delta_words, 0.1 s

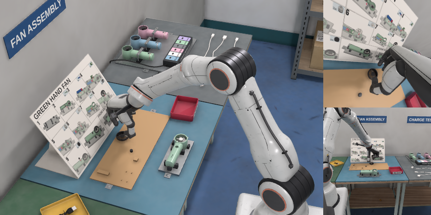R -180 1175 1270, 0 100 0, -60 0 80, 31, tips 23 30 158, 23 102 159, 9 62 105, -14 57 94, -30 56 84. Base. Camera 2018, -2 64 77, 100 2 0

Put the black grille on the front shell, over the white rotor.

R right 1 down 6 ccw 1 open 1t500500500i500500500m500500500r500500499l500500500
